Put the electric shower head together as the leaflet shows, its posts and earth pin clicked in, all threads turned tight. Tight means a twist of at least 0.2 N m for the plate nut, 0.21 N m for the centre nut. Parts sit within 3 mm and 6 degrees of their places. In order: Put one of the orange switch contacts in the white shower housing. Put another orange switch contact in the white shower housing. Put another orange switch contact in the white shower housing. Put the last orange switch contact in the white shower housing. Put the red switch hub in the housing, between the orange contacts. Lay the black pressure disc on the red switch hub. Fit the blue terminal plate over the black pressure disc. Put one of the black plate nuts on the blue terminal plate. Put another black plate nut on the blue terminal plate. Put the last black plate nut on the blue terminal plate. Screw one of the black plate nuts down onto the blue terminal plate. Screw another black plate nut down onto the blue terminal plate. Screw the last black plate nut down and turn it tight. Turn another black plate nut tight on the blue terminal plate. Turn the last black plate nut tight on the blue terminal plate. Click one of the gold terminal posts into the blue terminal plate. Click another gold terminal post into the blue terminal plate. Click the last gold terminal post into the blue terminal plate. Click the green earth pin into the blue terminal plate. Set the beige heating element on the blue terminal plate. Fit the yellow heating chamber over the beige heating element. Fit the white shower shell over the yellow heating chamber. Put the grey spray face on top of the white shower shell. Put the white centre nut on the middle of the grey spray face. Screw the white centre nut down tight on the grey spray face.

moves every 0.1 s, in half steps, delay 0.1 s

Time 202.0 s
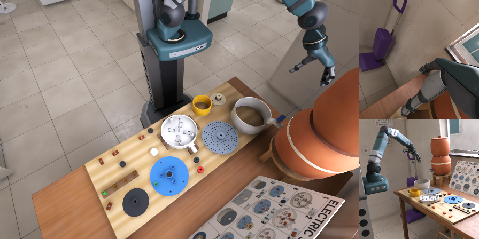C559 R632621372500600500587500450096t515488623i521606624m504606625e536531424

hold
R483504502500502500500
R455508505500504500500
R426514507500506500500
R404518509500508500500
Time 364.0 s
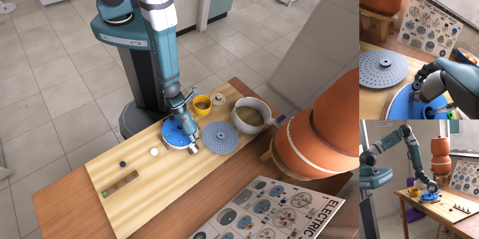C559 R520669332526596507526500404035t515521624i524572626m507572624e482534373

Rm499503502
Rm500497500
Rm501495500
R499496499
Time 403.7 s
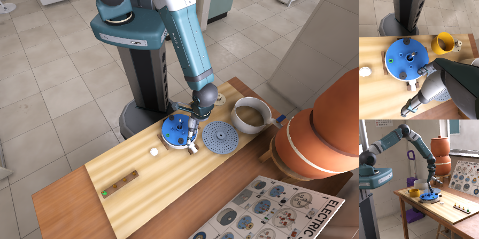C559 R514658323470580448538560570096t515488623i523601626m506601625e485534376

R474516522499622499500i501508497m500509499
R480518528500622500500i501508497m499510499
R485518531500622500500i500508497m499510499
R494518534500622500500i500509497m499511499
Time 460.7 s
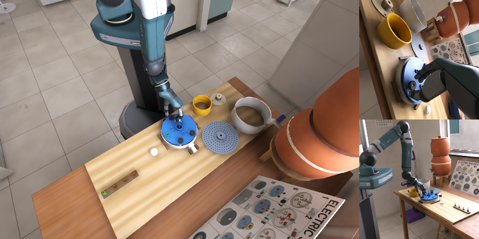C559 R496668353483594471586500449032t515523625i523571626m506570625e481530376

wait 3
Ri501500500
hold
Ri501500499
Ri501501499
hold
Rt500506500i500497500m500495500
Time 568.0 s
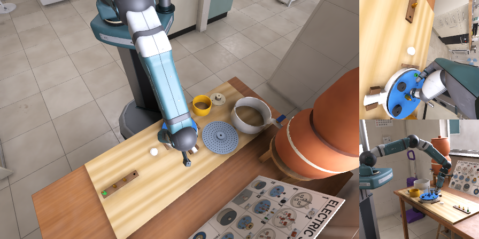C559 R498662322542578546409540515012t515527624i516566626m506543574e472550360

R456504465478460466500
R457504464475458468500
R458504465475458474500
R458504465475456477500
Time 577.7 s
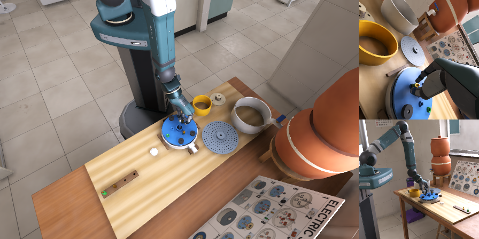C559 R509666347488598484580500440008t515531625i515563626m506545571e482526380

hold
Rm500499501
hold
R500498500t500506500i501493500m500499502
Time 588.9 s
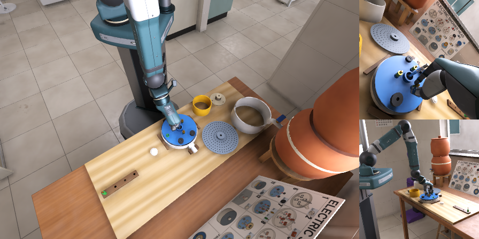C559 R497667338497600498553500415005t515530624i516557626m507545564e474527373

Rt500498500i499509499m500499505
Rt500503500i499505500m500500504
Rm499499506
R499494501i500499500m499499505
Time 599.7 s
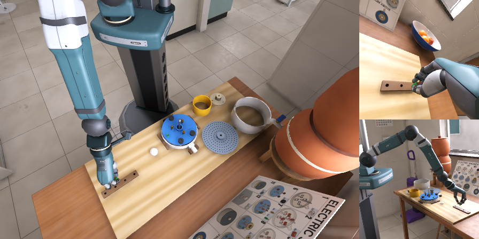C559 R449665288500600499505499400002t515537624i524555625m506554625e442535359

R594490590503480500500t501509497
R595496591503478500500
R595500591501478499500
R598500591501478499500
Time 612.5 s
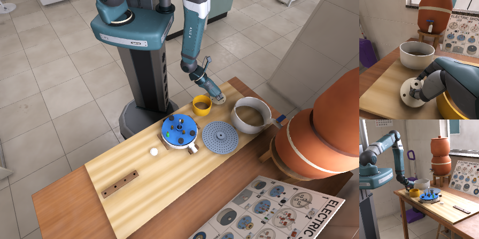C559 R555668388548584526547500412013t515526624i516564625m506544570e507536401

R468378472500508500500
R451384458500514500500m500500497
R432410440500520500500
R414442422500528500500m500500497
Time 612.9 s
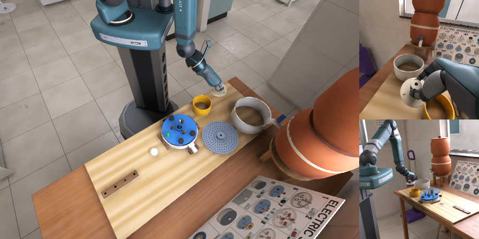C559 R548644381551583522540500408013t515526624i516564625m506544567e490514403

R403470410500532500500
R399488406500534500500m500501497
R398500404500534500500
R395504404500536500500
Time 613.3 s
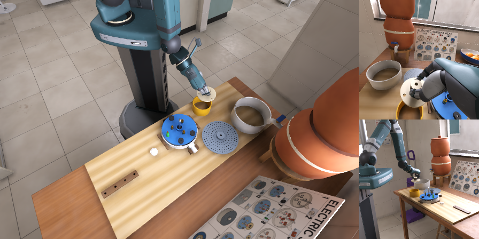C559 R528638362554583510518500402013t515526624i516564625m506545563e478510395

R397508407500534503500
R407512417500530503500
R425516433499524501500
R447518454500518500500
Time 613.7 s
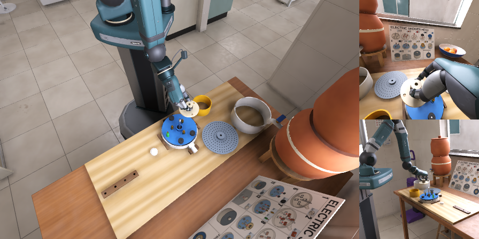C559 R510640345555584498496501400013t515526624i516564625m506545563e470512386

R468514470500510500500
hold
hold
R496500498
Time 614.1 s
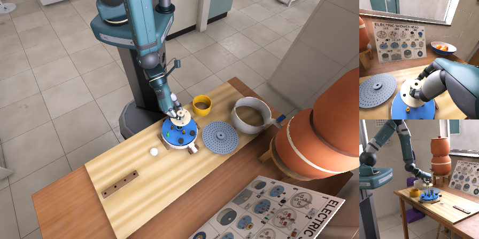C559 R505642339555584495490501401013t515526624i516564625m506545563e469513383

hold
hold
hold
hold
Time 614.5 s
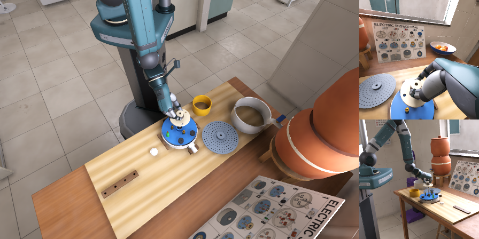C559 R504642339555584494489500401013t515526624i516564625m506545563e469513383

R497508500500500500500
R497516500
R499518499
R499512499
hold
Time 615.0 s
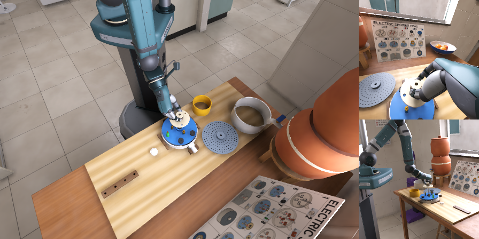C559 R504645339554584494489500401013t516526624i516564625m506545563e470516381

R500502500
hold
hold
hold
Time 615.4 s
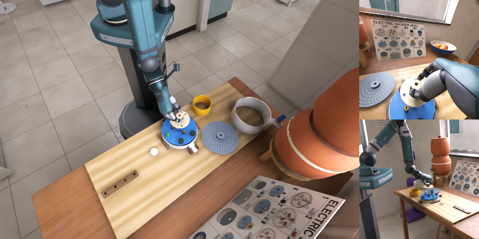C559 R504646339554584494489500401013t516526624i516564625m506545563e470516381

hold
R499514501
R499526501
R500530500
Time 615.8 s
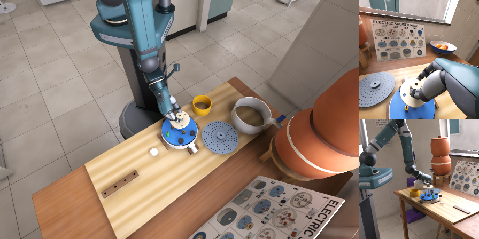C559 R504648339554584494489500401013t516526624i516564625m506545563e471519379

R500524500
R499512501
hold
R499500501
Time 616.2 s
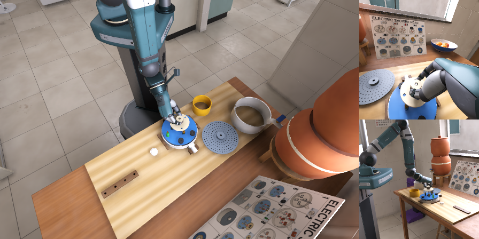C559 R504652339554584494489500401013t516526624i516564625m506545563e472522377

hold
hold
R501498499501490513500
R504498499501478527500t501508498i501492498
R504496499499470531500
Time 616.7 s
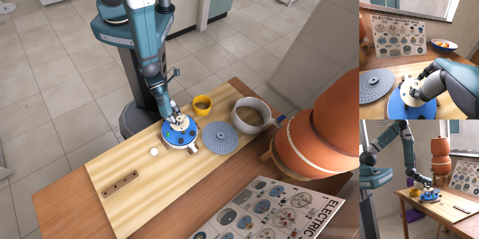C559 R504652339549587497494500400013t516526624i516564625m506545563e472520378

R504496499499468531500t500507499i500493499
R506498500498468530500t500506499m500500501
R506498500498470527500i501493498
R503498500497480517500m500500502
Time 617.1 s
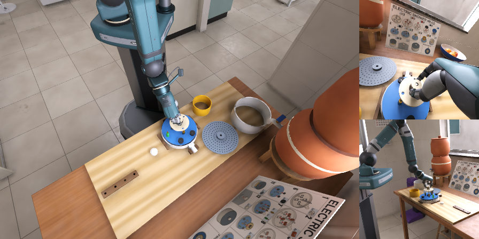C559 R504652339529596505517500401013t516526624i515565626m506545563e471517381

Rt500505499i501493498
hold
Rm500500501
Ri501494499
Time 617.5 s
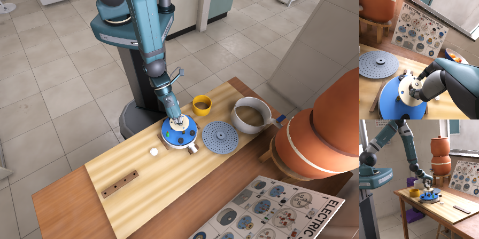C559 R504652339524597505523500403014t516526624i515565625m507545565e471516381

hold
hold
R500506500500498503500
R501512501500494506500
R501516501500494506500
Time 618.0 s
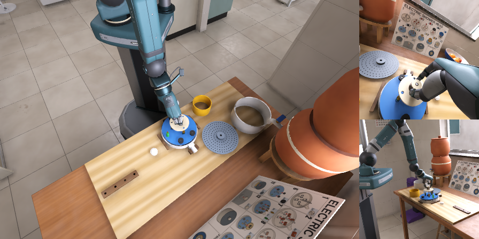C559 R504653339523597506524500403014t516526624i515565626m507545565e471517381

R501516501498494504500
R500516503498494504500
R500514503498494504500
R501510501
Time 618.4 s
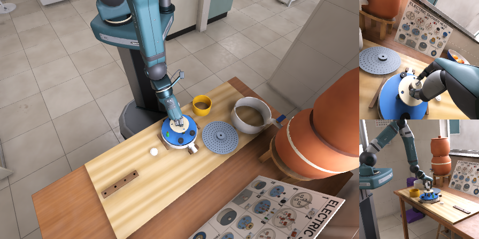C559 R504656339519598506529500404014t516526624i515565626m507545565e473520379

hold
R499500501
hold
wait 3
R499500501501504499500
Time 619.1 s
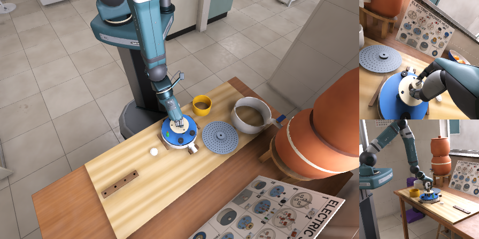C559 R505657339518598506529500404014t515526624i515566626m507545565e473520379

R497498500502506496500
R497498500502506496500
hold
R499500501
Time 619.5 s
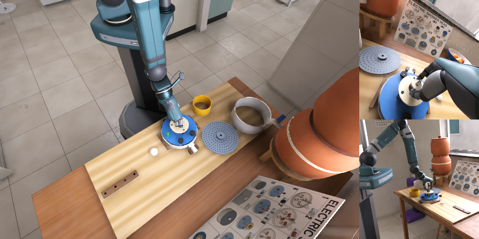C559 R504657339521598506526500403014t515526624i515566626m507545565e473520378

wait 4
R499506501
R499514501
R500512500
hold
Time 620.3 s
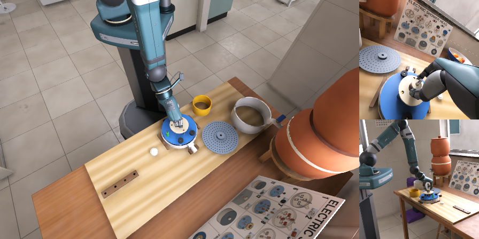C559 R504659340521598506526500403014t515526624i515565626m507545565e474522377

hold
hold
R500502500
R500504500
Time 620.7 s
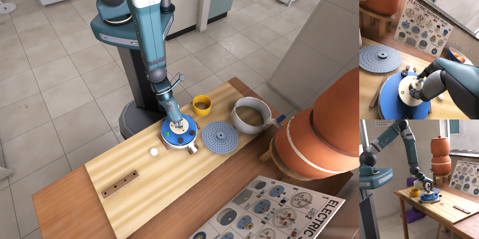C559 R504660339521598506526500403014t515526624i515565626m507545565e474522377

hold
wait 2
Rt500502500i500496499
Rt500499500i500499500
Rt500498500i500502500
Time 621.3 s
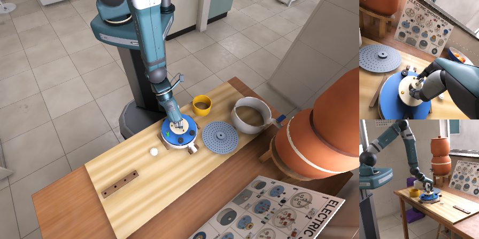C559 R504660339521598506526500403014t515525624i515565626m507545565e474523377

Rt500496500i500505500
Rt500492500i500510500m500500502
Rt500495500i500508500m500501503
Rt500498500i500504499m500499507
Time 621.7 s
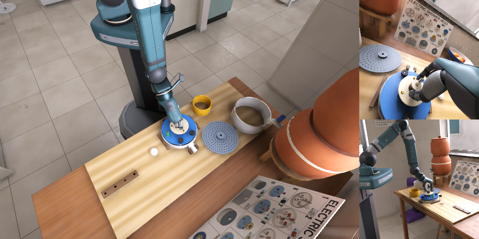C559 R504660339521598506526500403024t515520624i515573626m507545566e474523377

Rm500499506
Rm500499505
hold
hold
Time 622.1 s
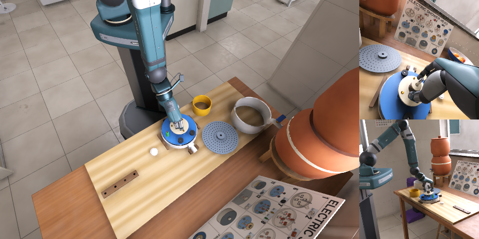C559 R504660339521598506526500403025t515519624i515575625m507544574e474523377

hold
R497488500
R494476500
R494480500
R497492500500500500500i500499500
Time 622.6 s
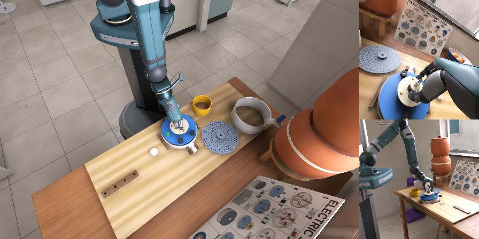C559 R504657339521598506526500403025t515519624i515575625m507544574e472520379

hold
hold
Ri500501500
Rt500494501i500509500m499501505
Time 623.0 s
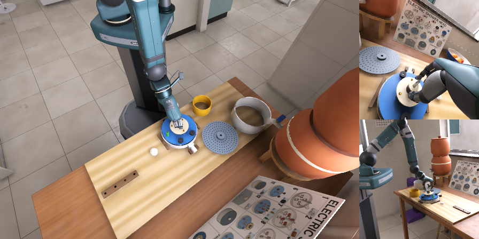C559 R504657339521598506526500403024t515519624i515574625m507544574e472520379

Rt499476500i501528497m498510523
Rt500458492i504541490m497545540
Rt499455483i506543482m498577529
Rt500468482i505529485m500574508
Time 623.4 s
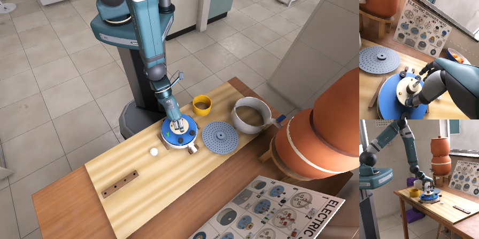C559 R504657339521598506526500403086t515487622i517609619m503569610e472520379

Rt499485489
Rt501495494
hold
R503500503500498500500t501503503i500493506m500494505
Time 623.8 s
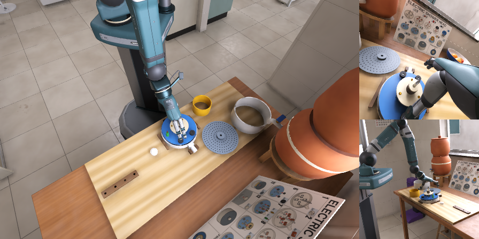C559 R504657339521598506526500403096t515464607i521630607m504629609e472520379

R522504523498486504500t500512509i500487510m500488509
R546508551496470510500t500511509i500486510m500488510
R572514578491452514500t500509507i500487509m500489509
R590516594488440517500t500506504i500495504m500493505
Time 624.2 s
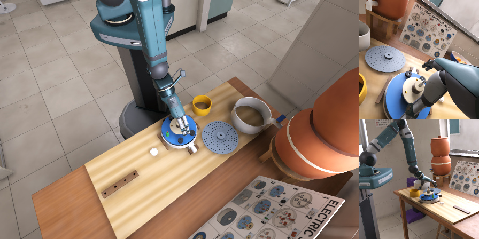C559 R510658346515599506540500408096t515474615i521617618m504618618e479520382

R591516595488440517500t500504502i500495503m500494503
R581514588491446514500t500504502m500496502
R562510568493460510500t500505503
R541506546494474506500t500499499i500496501m500498501
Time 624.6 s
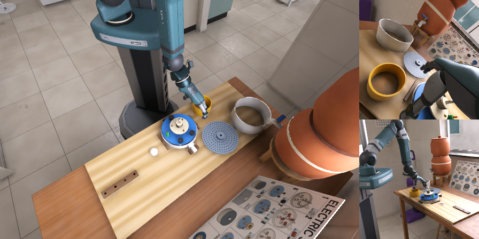C559 R526661364502600502573500432096t515481619i521611622m504611623e490522391

R522504526499486501500t500495497i500499500m499500500
R510502513500496500500t500501500m499500500
R504500504t500507503i500499501m500499500
Ri500498501
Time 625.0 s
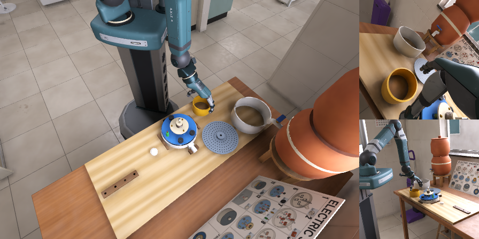C559 R530662369500600500579500438096t515481619i521609622m503610623e492523393

Rt500505502
Rt500498500i500502499m500501500
hold
hold
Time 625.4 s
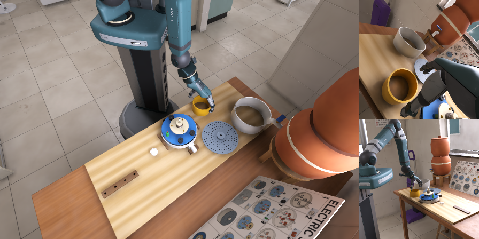C559 R530662369500600500579500438096t515484621i521609622m504610623e492523393

hold
R507510510500496500500
R514522520500494500500
R515530524500494500500
R512532522500494500500
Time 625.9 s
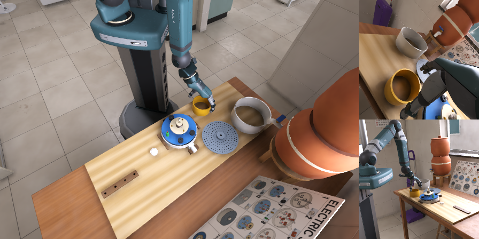C559 R532665371500600500580500440096t515483621i521610622m504610623e496526393

R508528514500496500500
R504522507
R503512503
R501504501
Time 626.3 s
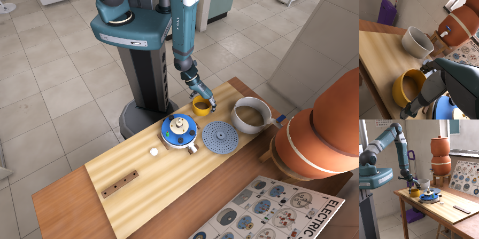C559 R533670374500600500582500442096t515483621i521610622m504610623e499530393

hold
hold
Rt500507503i500496503m500495502
hold
Ri500495502m500495501
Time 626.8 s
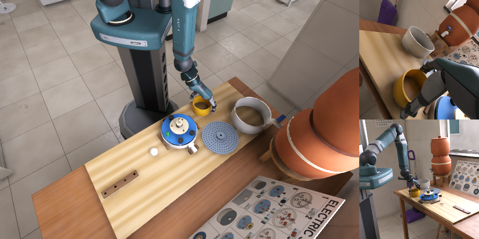C559 R533671374500600500582500442096t515486622i521608623m504608624e499530393

Rt500504501i500496501m500496500
Ri500497501m500495500
Ri500497501m500494500
Rt500507500i500492501m500494500
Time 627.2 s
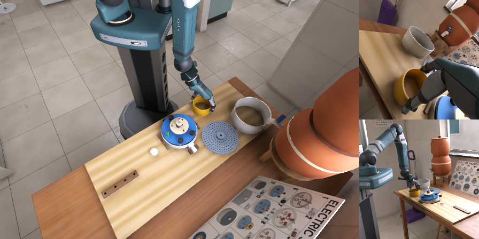C559 R533671374500600500582500442096t516491624i521603625m504602625e499530393

Ri500497500m500494500
Rt500502500i500499500m500499500
Rt500506502i500497501m500498501
Rt499511502i500492502m500495500
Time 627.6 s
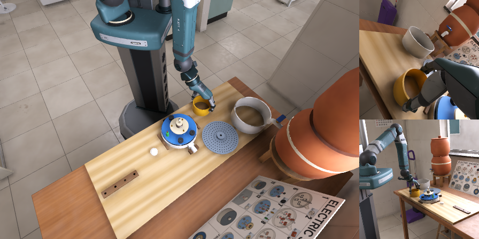C559 R533671374500600500582500442091t516494624i521601625m504599625e499530393

Rt500515502i500491502m500494500
R497486497t500514502
R493458493500502500500t500515502i499490502m500493500
R486422483500506500500
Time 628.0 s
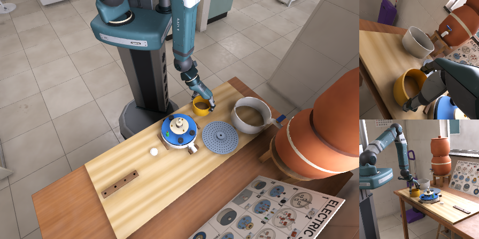C559 R533669373500600500582500442088t515495624i521599625m504598625e497527394

R477394473500510500500
R467382460500512500500
R457384449500516500500
R445402434500522500500
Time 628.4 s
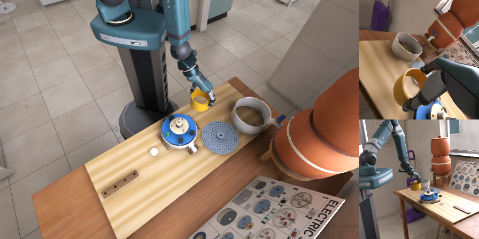C559 R528647367501600500577499436088t515495624i521599626m504598625e480508400

R428430416501528501500
R419464403501530501500
R415492399499532501500
R426520413499526501500
